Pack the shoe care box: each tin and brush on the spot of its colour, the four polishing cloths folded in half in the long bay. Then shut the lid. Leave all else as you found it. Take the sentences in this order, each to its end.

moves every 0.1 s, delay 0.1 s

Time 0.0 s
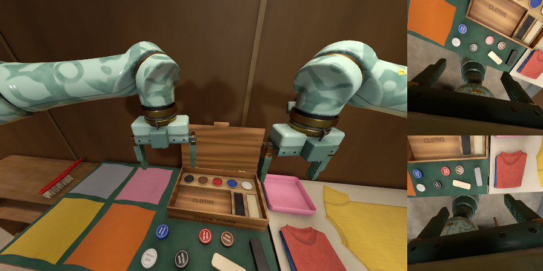C530 R549562306500600501600500505110e615524282 L478562315501600500600499505110e411516291 E497531

hold
E500511
E500536
E500569
E500594
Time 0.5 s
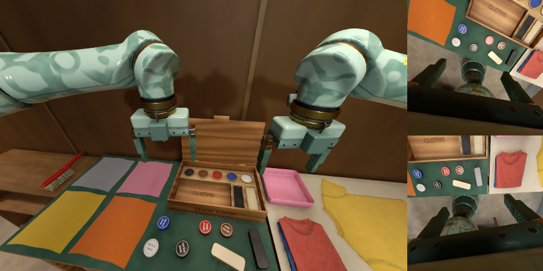C534 R549561306500600501600500505110e615522282 L478560316501600500600499505110e411515291 E497535

E500601
E500585
hold
hold
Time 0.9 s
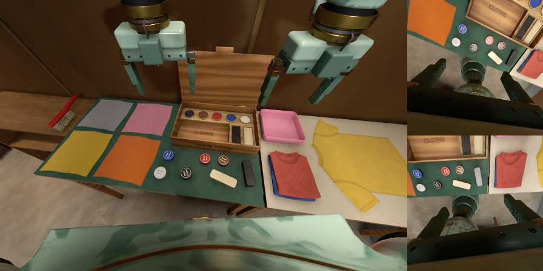C556 R549553311500600501600500505110e615514286 L478552320501600500600499505110e411507296 E497557

hold
hold
hold
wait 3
R500504500e500503501 L500504500e500502500
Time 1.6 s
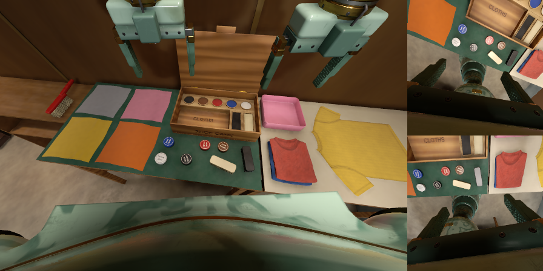C560 R549552311500600501600500505110e615513287 L478551321501600500600499505110e411506297 E497560

R500509500e500509501 L500509500e500505500
R500515500e501515502 L500515500e499511501
R500520501e501520504 L500520501e499517503
R500524501e501523505 L500524500e498520504
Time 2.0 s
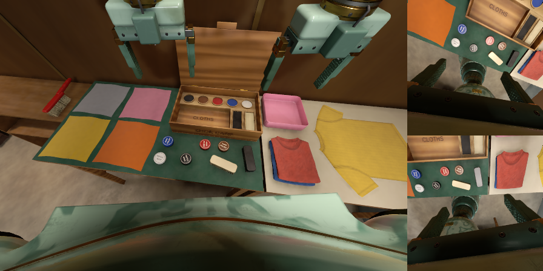C560 R549552310500600500600500505110e616512286 L478551320501600500600499505110e411503295 E497560

R500529500e502527505 L499529500e498524506
R500527500e502526505 L499528500e498524506
R500524500499500500500e501524506 L500524500499500500500e499523506
R500523499e501524506 L500523500e499522506
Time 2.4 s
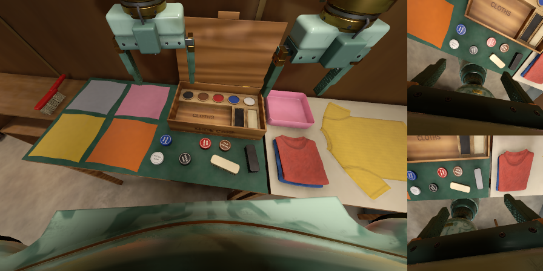C560 R549554307500600500600500505110e616513285 L478553317501600500600499505110e410503294 E497560

R500521499e501523506 L500521500e498520505
R500521499e501523506 L500521499e498521506
R500518499e501520505 L500518499e498519505
R500521500e501522506 L500521500e498521506
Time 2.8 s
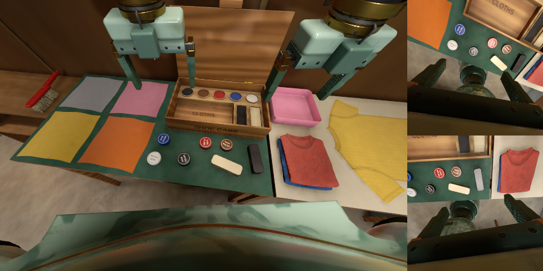C560 R549554303500600500600500505110e617514284 L479553313501600499600499505110e410503293 E497560

R500521500e501523506 L500521500e498521506
R500523500e501525507 L500522500e498523507
R500523500e501525507 L500523499e498524508
R500523499e501526508 L500523499e498524508
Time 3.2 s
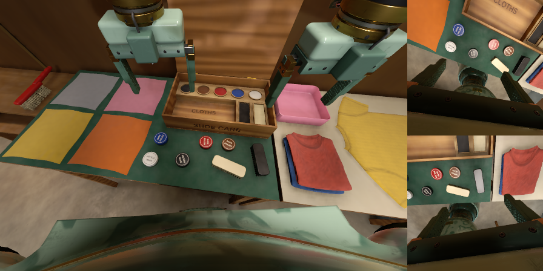C560 R550553299500600500600500505110e618513282 L479553309501600499600499505110e409502291 E497560

R500523499e501526508 L500523499e498523508
R500521499e501524508 L500521499e498522508
R500517499e501520507 L500517499e499519507
R500517498e501520507 L500516499e498518506
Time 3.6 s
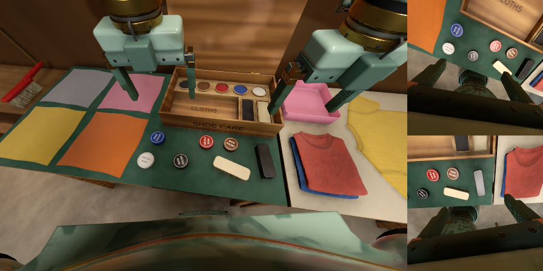C560 R550553295500600500600500505110e619515280 L479553304501600499600499505110e409503290 E497560

R500516498e500522508 L500516498501500500500e499519507
R500513499501500500500e500518507 L500513499e499516506
R500506499e500510504 L500506499e500508503
hold
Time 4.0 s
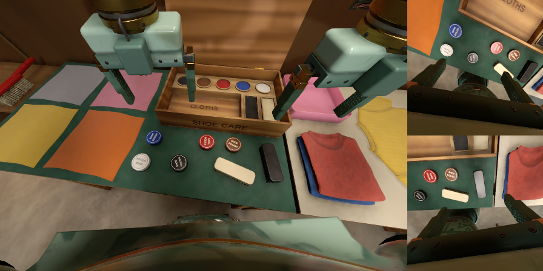C560 R550551290500600501600500505110e619514279 L479550300501600500600499505110e408502288 E497560

L500499498
hold
hold
hold
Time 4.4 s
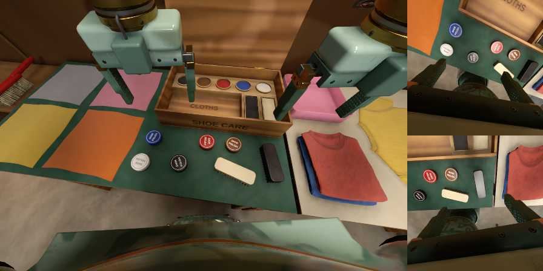C560 R550550290500600501600500505110e619515279 L479550299501600500600499505110e408501288 E497560

R500500499 B500503498
B501514489
B502529477
B503543467
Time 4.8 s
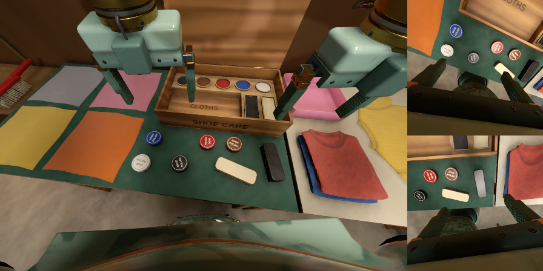C560 R550551289499600501600501505110e619515280 L479550299500600500600499505110e408502287 E497560

B503551461
B503552460
B503547463
B503536472
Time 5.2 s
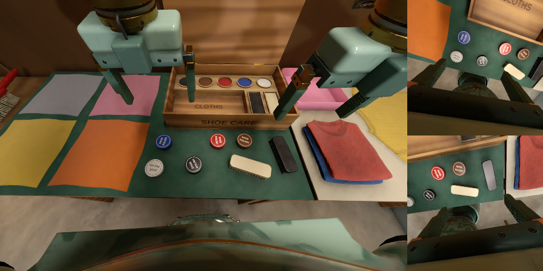C560 R550550289500600501600500505110e621515281 L479550299501600500600499505110e410502287 E497560

L501500500 B501521484
hold
hold
hold
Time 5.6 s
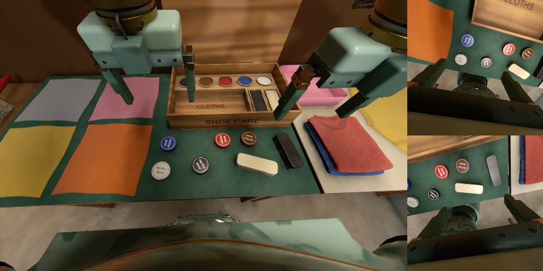C560 R550550289500600501600500505110e619515279 L479550299501600500600499505110e408502288 E497560

hold
hold
hold
hold
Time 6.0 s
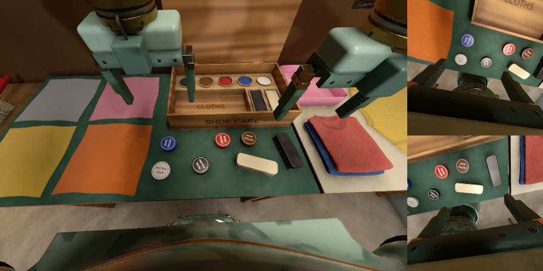C560 R550550289500600501600500505110e619515279 L479550299501600500600499505110e408502288 E497560

L501502499500498500500
L502504499501496501496
L503509498502493501500
L505513498503490501495
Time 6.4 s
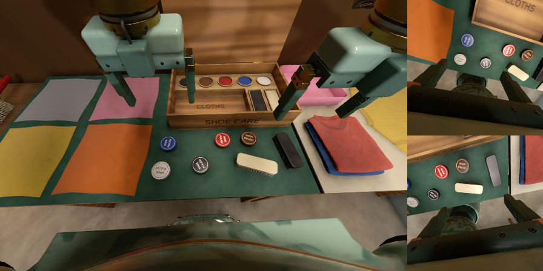C560 R550550289500600501600500505110e619515279 L480552299500600502599500510106e409502289 E497560

L506517497504487502500
L507520496505485503496
L508521496505484502500
L508521496505483502495
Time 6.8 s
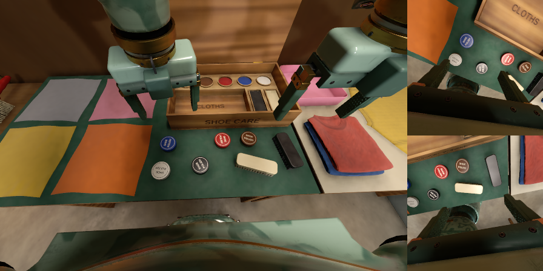C560 R550550289500600501600500505110e619515279 L482559298496600507596502528097e412504291 E497560

L508521496505483502500
L508521496505484502496
L508521496505484502500
L508521496504483502495
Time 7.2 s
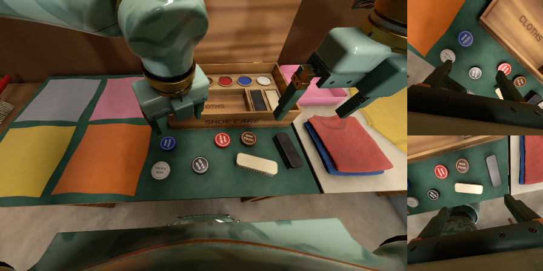C560 R550550289500600501600500505110e619515279 L486568297491599512586502550088e419507295 E497560

L508521496504483502500
L508521496505484503496
L508522494505484503500
L509524491505484502500
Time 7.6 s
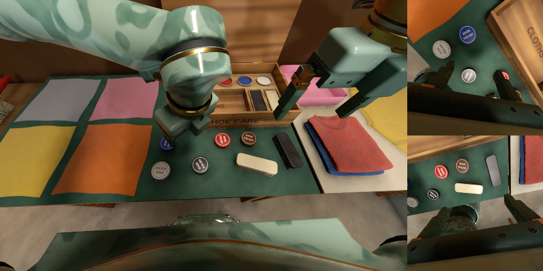C560 R550550289500600501600500505110e619515279 L489577295483597515571502570079e427511299 E497560

L512528486504484502500
L515532480503485503500
L515531478502488503500
L513526480502491502500
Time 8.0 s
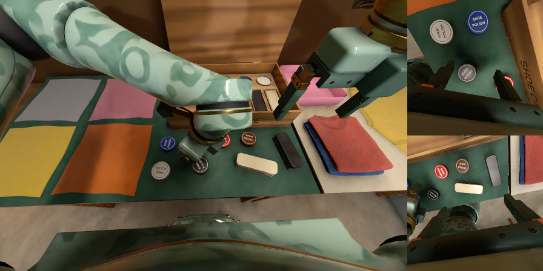C560 R550551289500600501600500505110e619515279 L495591288475596515552501585079e443521302 E497560

L509518486501493501500
L506511491501496500500
hold
L500501498500500500500
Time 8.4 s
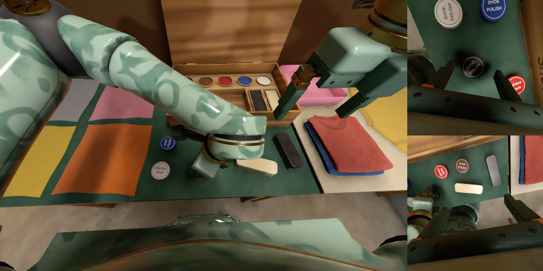C560 R550550289500600501600500505110e619515279 L498596284473595515546500589079e449525302 E497560

hold
L500500499
hold
L499502500
L498505500500500500497e498507501
L497511500
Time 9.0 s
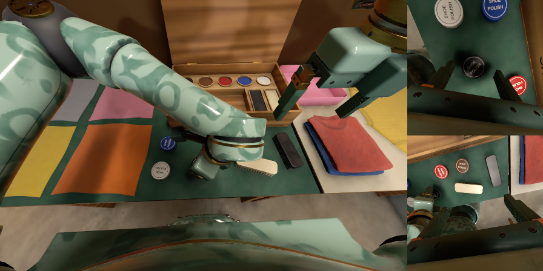C560 R550550289500600501600500505110e619515279 L497597284472595514546500589079e449526302 E497560

L496515501500500500497
L497518501
L498517500
L500513499
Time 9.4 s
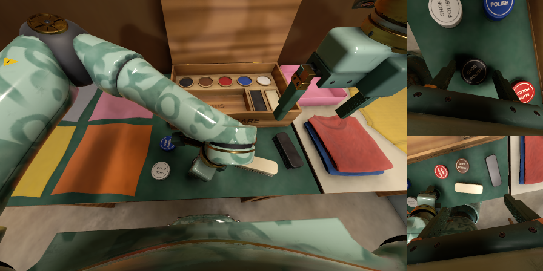C560 R550550289500600501600500505110e619515279 L496604284472595514546500589073e448530303 E497560

L500508499
L500504500
L500501500
hold
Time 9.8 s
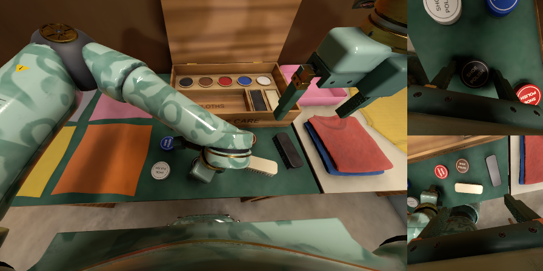C560 R550550289500600501600500505110e619515279 L496607284472595514546500589073e449533303 E497560

L500499499500500500487
hold
hold
hold
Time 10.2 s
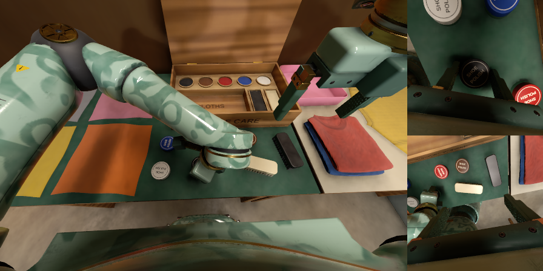C560 R550550289500600501600500505110e619515279 L496607284472595514546500589060e449533303 E497560

L500500500500500500488
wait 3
L500499500500500500492
hold
hold
L500500499
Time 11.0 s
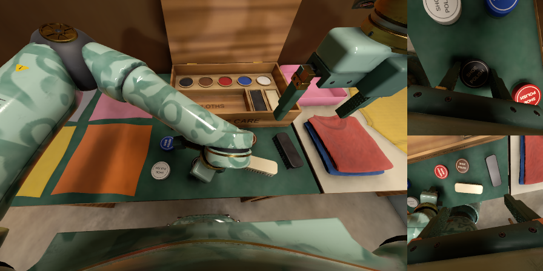C560 R550550289500600501600500505110e619515279 L496607284472595514546500589054e449533303 E497560

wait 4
L499499499
hold
hold
hold
L500494500
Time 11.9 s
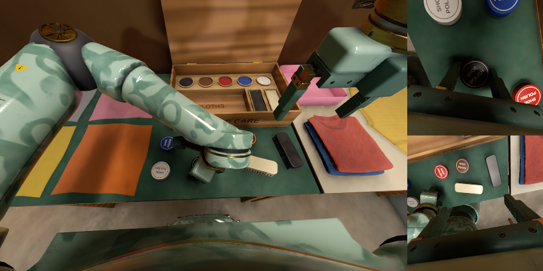C560 R550550289500600501600500505110e619515279 L496607284472595514546500589054e449533303 E497560

L500488501
L500477502
L499467505
L498460513500502500500
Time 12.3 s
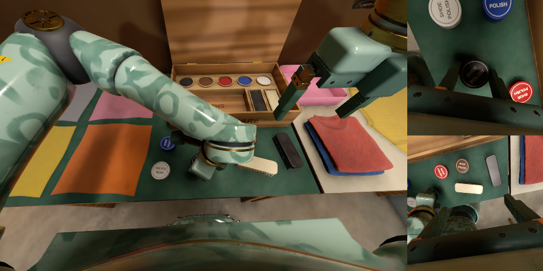C560 R550550289500600501600500505110e619515279 L496600285473595514546500589054e448529303 E497560

L497459522500504500500e485471496
L495463533500506501500e483472495
L493470540500507501500e480476495
L492476545501508500500
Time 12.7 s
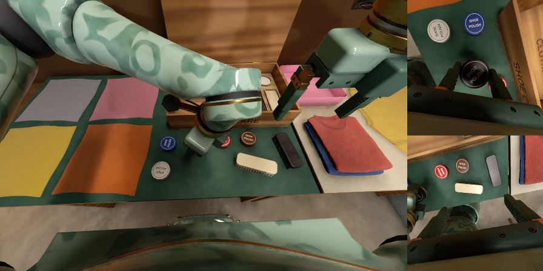C560 R550551290500600501600500505110e619515279 L495585296473595516552500585054e442518302 E497560

L492481547501509500500
L491488549501510500500
L491494550500511500500
L490498551500511500500
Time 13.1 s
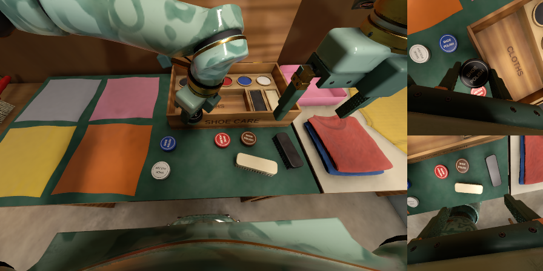C560 R550551290500600501600500505110e619515279 L491578315476595519563500578054e435511300 E497560

L490500551501511500500
L490502551501511500500
L491504551501510500500
L492506551501508500500
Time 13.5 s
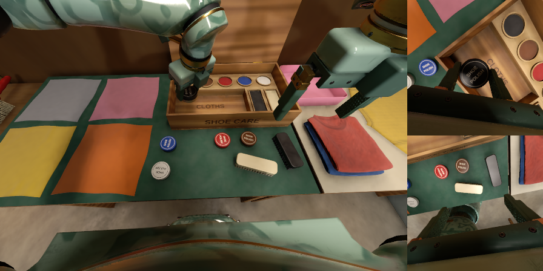C560 R550551289500600501600500505110e619515279 L487578337479595522575501567054e432511299 E497560

L492509550501507500500
L492510550501507500500
L493511549501506500500
L494510545501505500500
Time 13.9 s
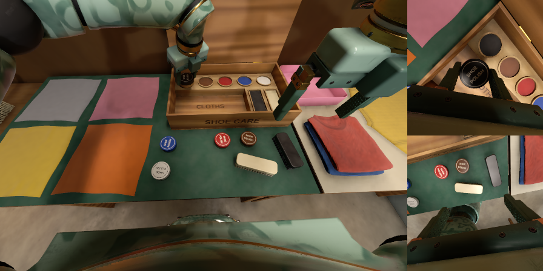C560 R550551289500600501600500505110e619515279 L483581358482595524581500559054e436516301 E497560

L495509538501505500500
L497506527
L499504516501502500500
L500502507
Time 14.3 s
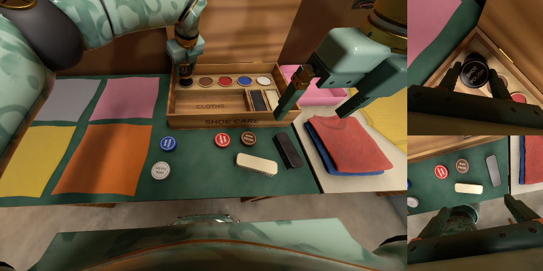C560 R550551289500600501600500505110e619515279 L481584372483595526584500554054e445523302 E497560

hold
hold
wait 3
L500500499
L500501499
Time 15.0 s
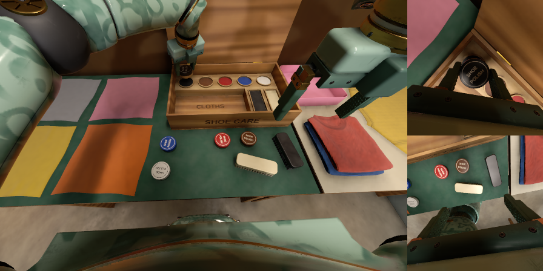C560 R550551289500600501600500505110e619515279 L481585373483595526584500554054e446524302 E497560

L499503500
L499505500
L499505499
L500505499
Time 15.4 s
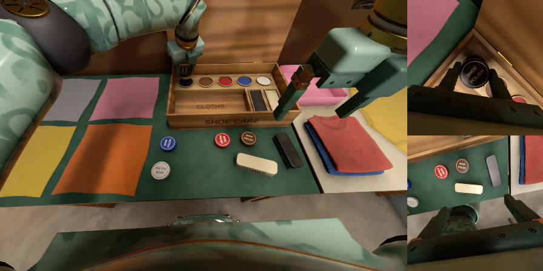C560 R550551289500600501600500505110e619515279 L481586374483595526584500554054e446525303 E497560

L499505499
L499505499
L499505499
L500505499
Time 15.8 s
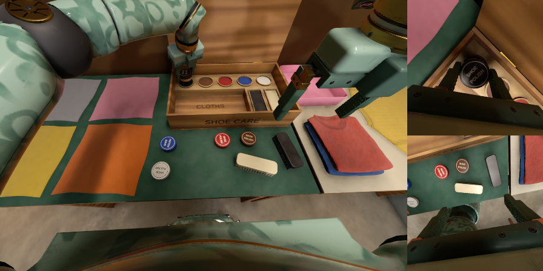C560 R550551289500600501600500505110e619515279 L480589373483595526584500554054e446526303 E497560

L500505500
L500505500
L499505499
L499505499
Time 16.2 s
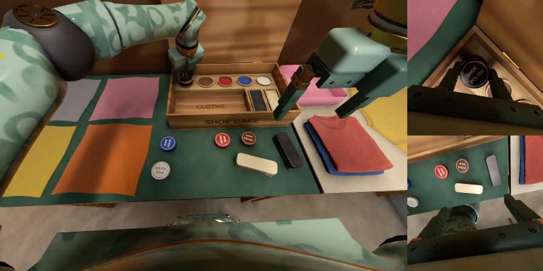C560 R550551289500600501600500505110e619515279 L480591374483595526584500554054e446528303 E497560

L500505499
L500505499
L500505499
L500505500
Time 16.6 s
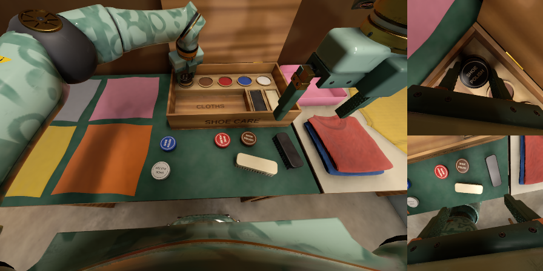C560 R550551289500600501600500505110e619515279 L480594373483595526584500554054e446529303 E497560

L500505500
L500503500
L500503499
L500499499
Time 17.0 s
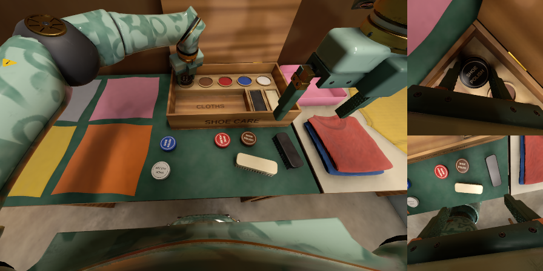C560 R550551290500600501600500505110e619515279 L480595374483595527584500554054e446531303 E497560

hold
hold
hold
hold
hold
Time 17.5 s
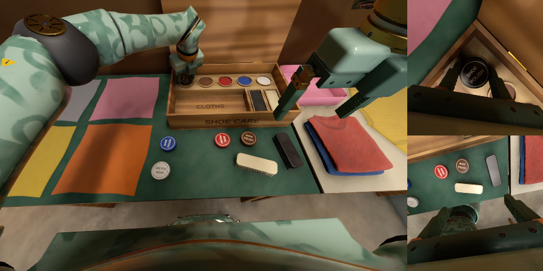C560 R550551289500600501600500505110e619515279 L480595373483595526584500554054e446530303 E497560

L499499500500500500510
hold
hold
L500500499
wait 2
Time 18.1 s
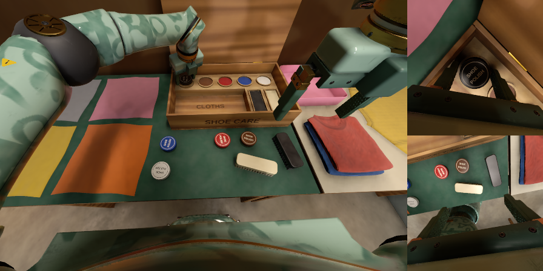C560 R550551289500600501600500505110e619515279 L480595373483595526584500554064e446530303 E497560

L500497499
L500493499
L500485499
L499474497
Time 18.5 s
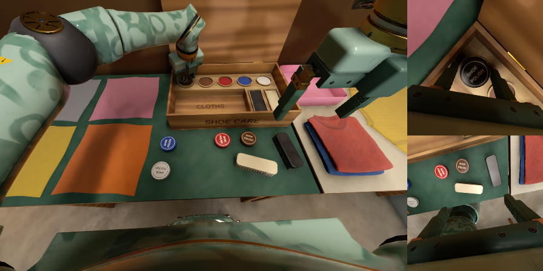C560 R550551289500600501600500505110e619515279 L480594373483595526584500554064e446530303 E497560

L497465492499499499497
L493461482498497499500
L487462472497494498500
L480466466497492498500
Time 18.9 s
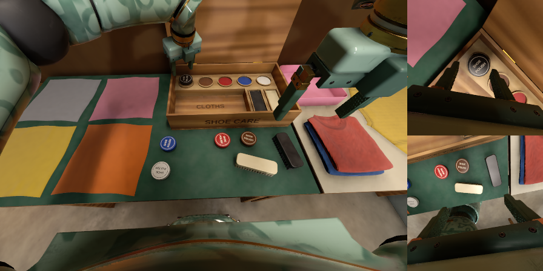C560 R550551289500600501600500505110e619515279 L478580368484596525583500556061e441521302 E497560

L473473465497491498497
L466484467497490499500
L460492468498490499500
L457496469498490499500
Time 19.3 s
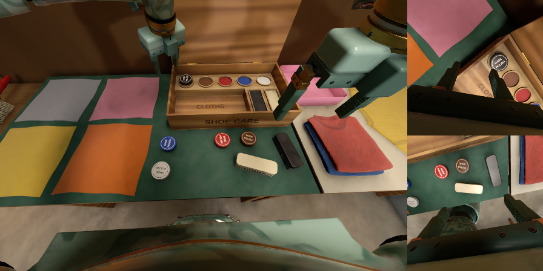C560 R550551290499600501600501505110e619515279 L467570355484597520575499566058e424510298 E497560

L456497469498490500497
L456497469499489500500
L456497469499489500500
L456498470499489500500
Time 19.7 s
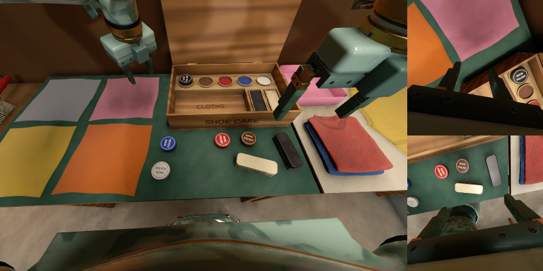C560 R550551289499600501600501505110e619515279 L449569342482597517565499576055e406507290 E497560

L456498470498489500500
L456497469498489499500
L457497469499489499497
L457498469499489500500
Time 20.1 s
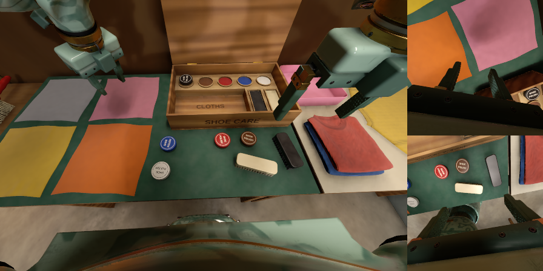C560 R550551289499600501600501505110e619515279 L431568330482597513553499585055e389507278 E497560

L456498470499490500500
L456497470499490500500
L458497471499490500500
L463498473499490500500
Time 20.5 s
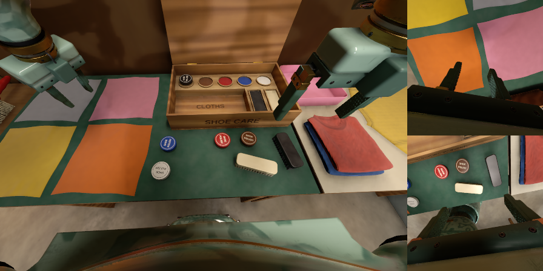C560 R550551289499600501600500505110e619515279 L414567317481598510540499592052e376510262 E497560

L470498478499492500497
L479499485499495501500
L488499491499497501500e495509492
hold
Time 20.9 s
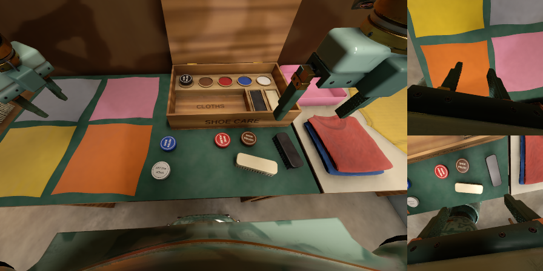C560 R550551290500600501600500505110e619515279 L403567309481598507531499595049e369514250 E497560

L498500499
hold
hold
hold
hold
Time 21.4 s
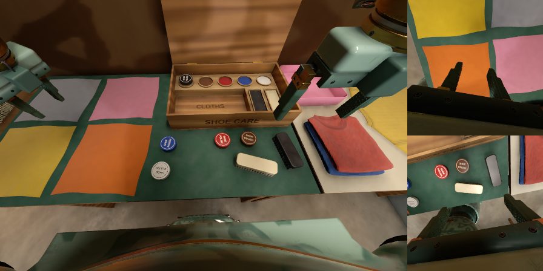C560 R550550289500600501600500505110e619515279 L402567309480598506531500595049e368516249 E497560

R499504501501502500500
R497509504502504500490
R495517509504507499500
R493525513506510499490
R491532516507513499500
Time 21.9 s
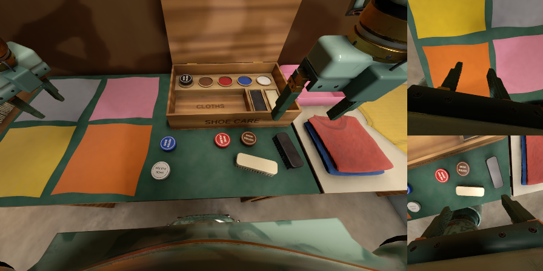C560 R549554291500600503600500499100e618516281 L402567309480598506531500595049e368516249 E497560

R489537518508515499491
R489540519509517499500
R489541519510517499497
R490544517510515498500
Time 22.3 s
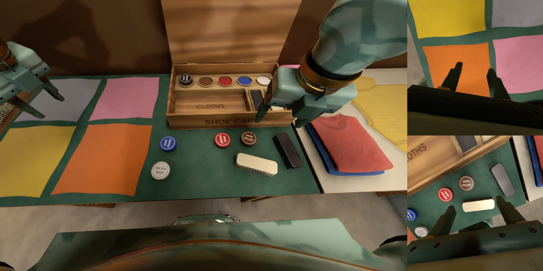C560 R545569299504599513597499478081e614523287 L402567309480598506531500595049e368516249 E497560

R492546515509513498500
R494543513508511498500
R496538510507508498500
R497527506505505498500
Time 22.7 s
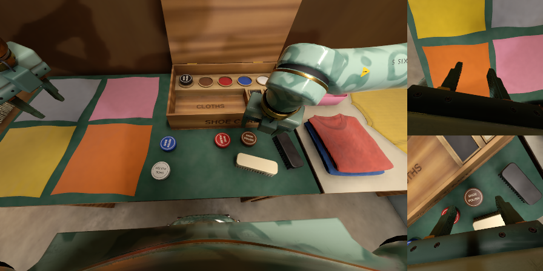C560 R541588306511597524591500459078e608531293 L402567309480598506531500595049e368516249 E497560

R498517504503504499500
R499507502
hold
hold
